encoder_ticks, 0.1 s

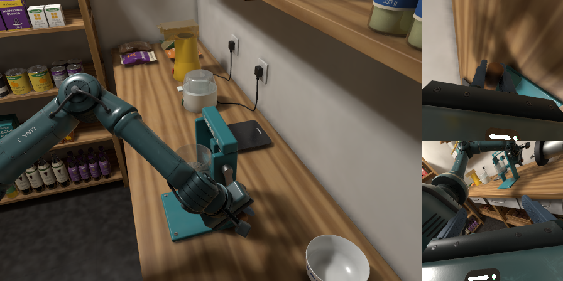R joints 14 41 -2 137 -61 64 -20, 293 -80 1138, -4 100 -7, 95 2 -30, 110. L joints -38 127 13 89 -102 59 -11, 510 573 1026, 26 56 -78, -57 -57 -60, 24. Torso joints 402. Camera 679 97 1625, -38 71 -60, 88 47 -1
2206,2514,2021,3612,1349,2781,1818,110,1619,3488,2195,3061,893,2718,1920,24,402

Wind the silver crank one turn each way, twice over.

2202,2515,2025,3614,1351,2781,1816,110,1661,3479,2175,3123,870,2741,1959,1,403
